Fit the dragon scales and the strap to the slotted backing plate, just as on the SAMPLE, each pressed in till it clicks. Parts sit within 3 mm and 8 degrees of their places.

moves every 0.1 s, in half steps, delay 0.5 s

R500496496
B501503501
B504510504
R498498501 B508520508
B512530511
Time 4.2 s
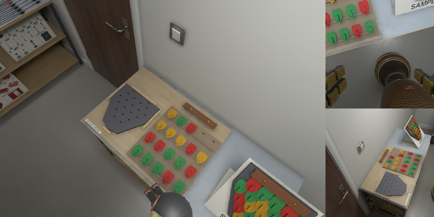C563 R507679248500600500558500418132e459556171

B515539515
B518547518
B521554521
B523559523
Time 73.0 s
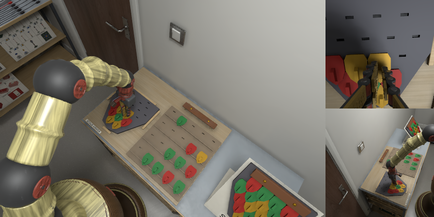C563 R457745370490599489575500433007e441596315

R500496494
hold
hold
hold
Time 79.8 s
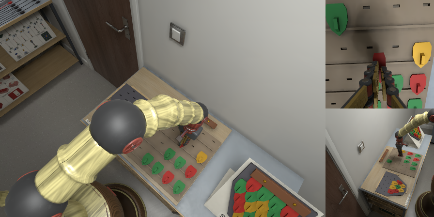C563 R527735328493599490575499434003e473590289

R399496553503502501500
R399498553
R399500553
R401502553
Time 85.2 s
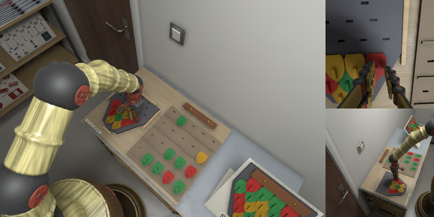C563 R472738361492599491575500434020e448589307

R614496495
R613498493
R611500494
R604506496
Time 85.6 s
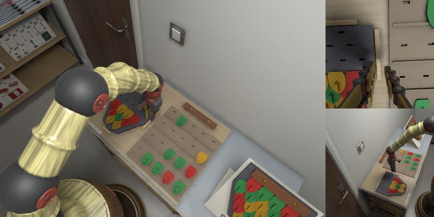C563 R495737361491599491575501434020e460593305

R589512497
R556520497
R524520496
R503512497
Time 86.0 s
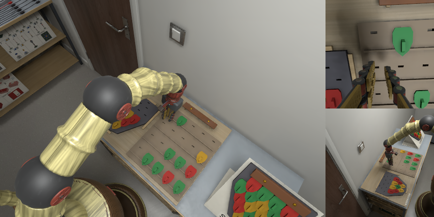C563 R519737360491599491575501434020e472600305

R497502499
hold
hold
R499508498
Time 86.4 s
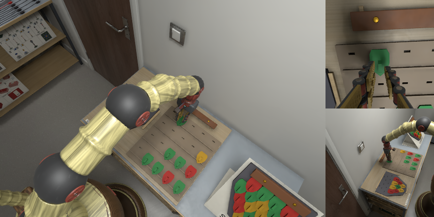C563 R532741359491599491575500434020e480607306

R497516499500498500500
R497518499
R500512500502498499480
R499508498
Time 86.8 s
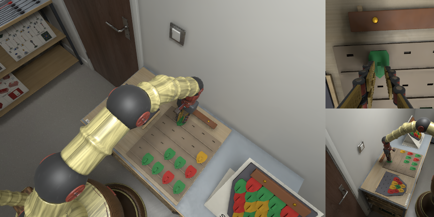C563 R532742359492599491575500434020e480607306

R499504496500500500500
hold
hold
hold
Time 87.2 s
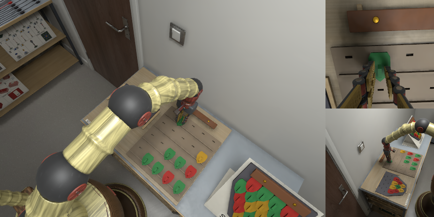C563 R532745360492599491576500435020e480610307

hold
hold
hold
hold
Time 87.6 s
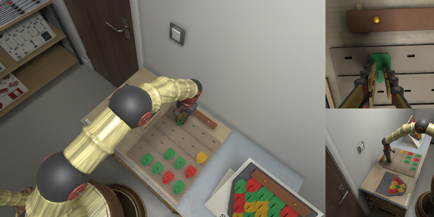C563 R532746360492599491576500435008e480610307

R499484496
R497468499
R483446506
R462438512
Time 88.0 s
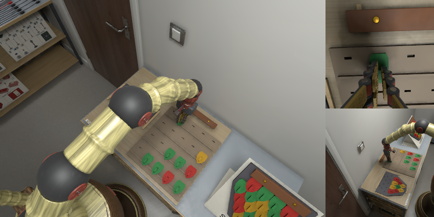C563 R532746360492599491576500435004e480610307

R431450526
R407474536
R393492541
R392496543
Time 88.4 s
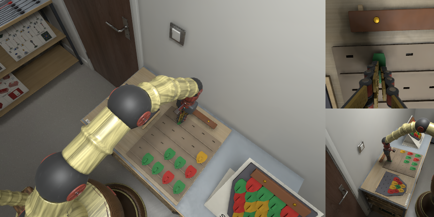C563 R530739361492599491576500435003e478606306

R391496541
R393496539
R393496541
R393496541
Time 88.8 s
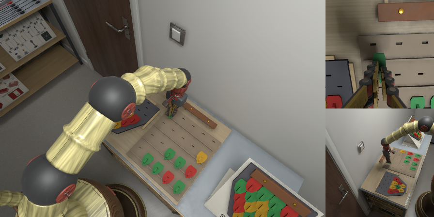C563 R513734367493599491576499435003e468599308

R393498541501502502500
R393496541
R393496541
R393496541
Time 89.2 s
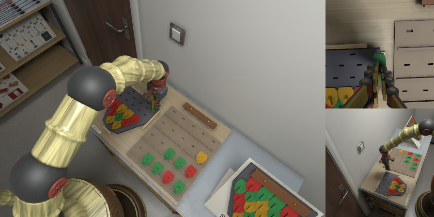C563 R491734377493599490576499435003e456597313

R393498541
R395502540
R405512537
R419524530
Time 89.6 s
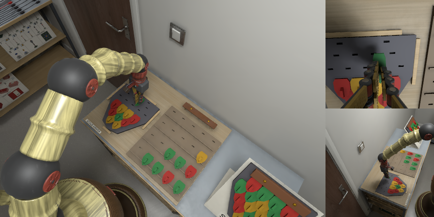C563 R468734386492599490575499434003e445597318

R453530517
R483526506
R499514498
R503502497502500499500
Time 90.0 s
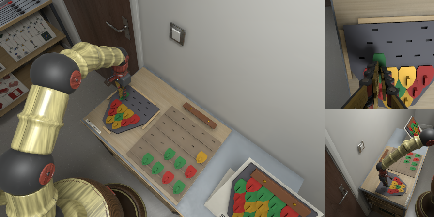C563 R446736395492599490575499434003e434599323

hold
hold
hold
hold
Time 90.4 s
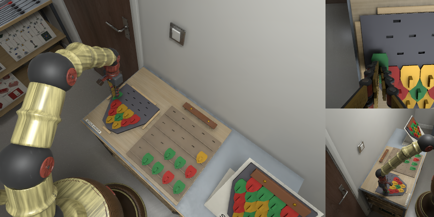C563 R440742398492599490575500434003e431603326

R499498498
R499502496
R499504496
R499508496
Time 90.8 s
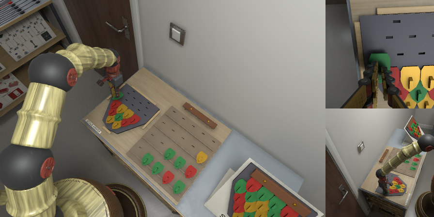C563 R440742398492599491575500434006e431603326

R499508496
R499508498498500501500
R501506497499500503500
R501506497497500503500
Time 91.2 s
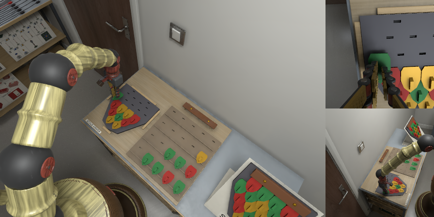C563 R440743398492599491575500434007e431603327

R501508496
R501512496497502503500
R499514496
hold
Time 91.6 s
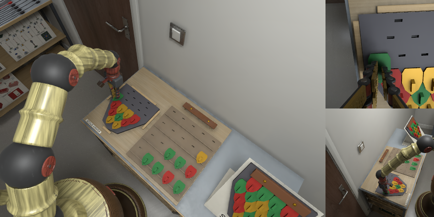C563 R440745398491599490575500434007e431605328

R500514494496500501500
hold
hold
R499504496501500497513
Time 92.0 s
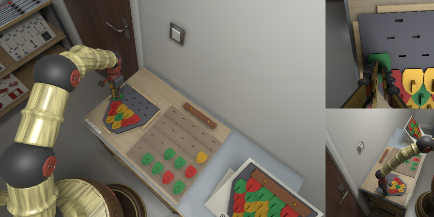C563 R440745398490599489575500433007e432606329

R499496496503500497500
R499494496503500497500
hold
hold
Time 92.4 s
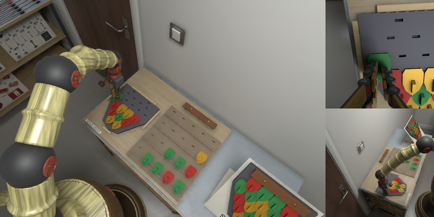C563 R440745398490599489575500434007e432607329

hold
hold
hold
R501484497
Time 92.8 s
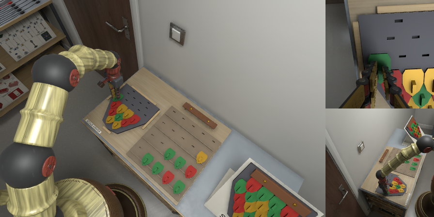C563 R440745398492599491575500433018e431605327

R504470492
R516458470
R527458441
R540466416
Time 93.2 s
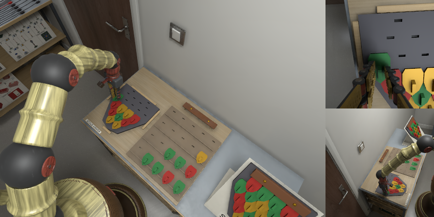C563 R440745398492599491575500433020e431605327

R548480402
R552494395
R551496397
R551496397
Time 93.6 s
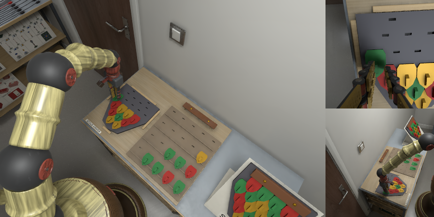C563 R443739392492599491575500433020e432598322

R551496397
R550496396
R550498396
R551498397
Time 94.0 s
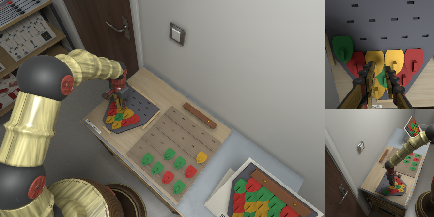C563 R453737372492599492575501433020e437589311

R551498397
R551496397
R550496396
R550498396
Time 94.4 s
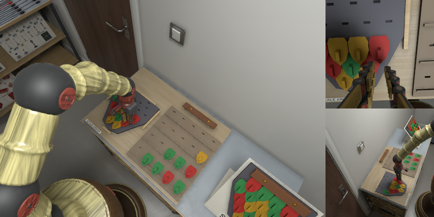C563 R465736348492599492575501433020e443583299

R551500397
R548506407
R541512419
R527518447
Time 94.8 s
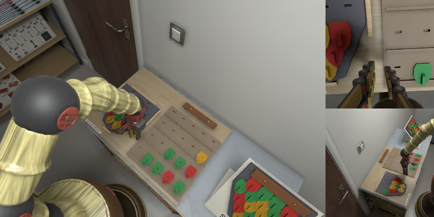C563 R474737329492599492575501433020e449579288

R513522475
hold
R499504498
hold
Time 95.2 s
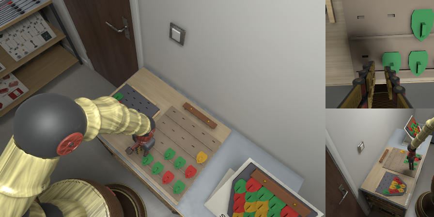C563 R484738310492599492575501433020e454577279

hold
R502506499500498500500
R504516499
R503518497
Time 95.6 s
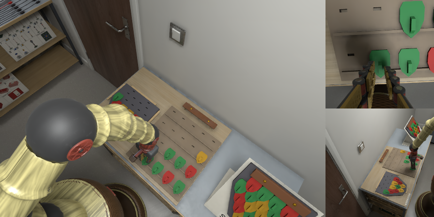C563 R485742307492599491575500433020e457579280

R501514497500500500480
R499506498
R499502498
R499500498
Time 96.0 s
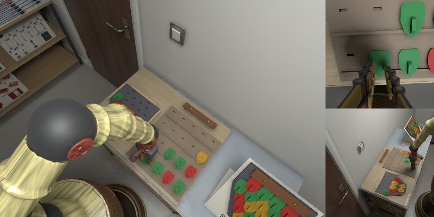C563 R485743307492599491575500434020e458580281

hold
hold
hold
hold
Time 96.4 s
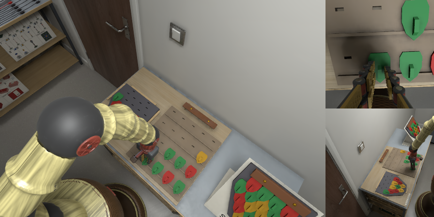C563 R486746307492599490575500434014e459582282

hold
R499486498
R499472498
R495452510
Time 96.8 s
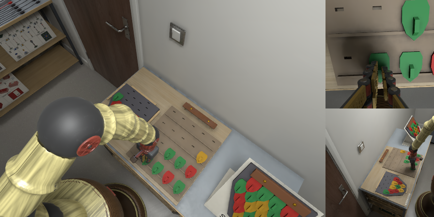C563 R486746307492599490575500434006e459582282

R487442525
R476452556
R463472581
R457488596
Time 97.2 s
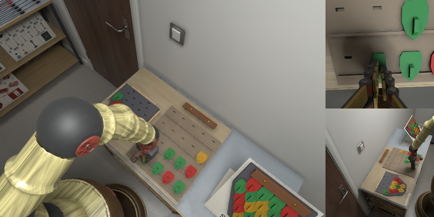C563 R485743307492599491575500434003e458580281

R454494599
R456498598
R455496596
R455498596
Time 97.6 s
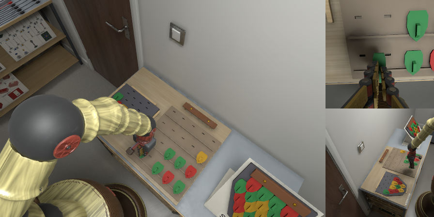C563 R480734320493599490575499434003e451576282

R455498596
R456498598
R456498598
R458498598503502501500
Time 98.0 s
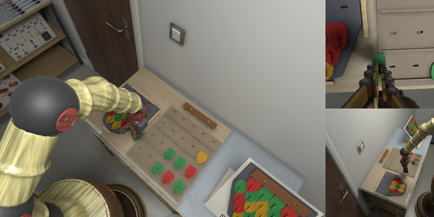C563 R472734338493599489575499434003e446580293

R457498596
R457500596
R457504596
R462516584
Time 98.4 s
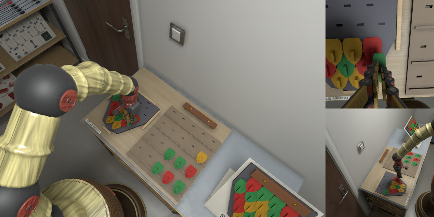C563 R462734359492599490575499434003e442585304

R469526567
R483530537
R494524513
R501512497
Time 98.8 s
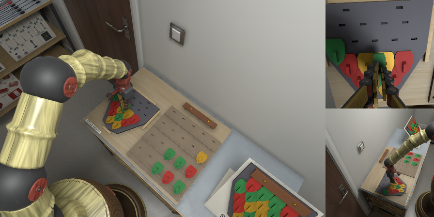C563 R452735383492599490575499434003e437592315

hold
R501496497502500499500
hold
hold
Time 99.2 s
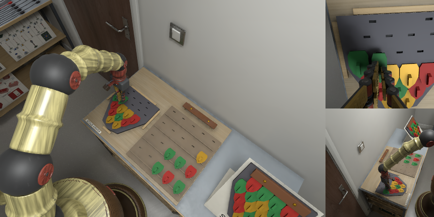C563 R449742390492599490575500434005e436599322

hold
R501500497
R501504497
R499508496
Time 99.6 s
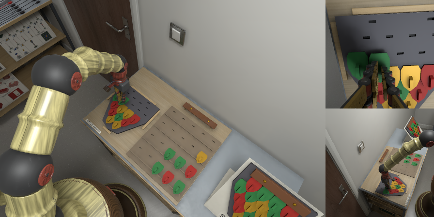C563 R449742390492599491575500434006e436600322

R499508498
R499508498500500500500
R501508497498500501500
R501508497497500503500
R501506497497500503500
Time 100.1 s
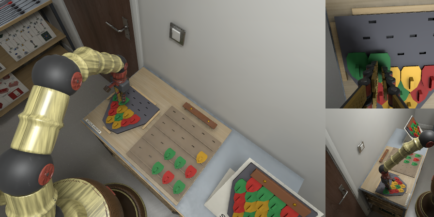C563 R449743390492599491575500434007e436600322

R501512496
R499516496498500501500
R498518494497500503500
hold
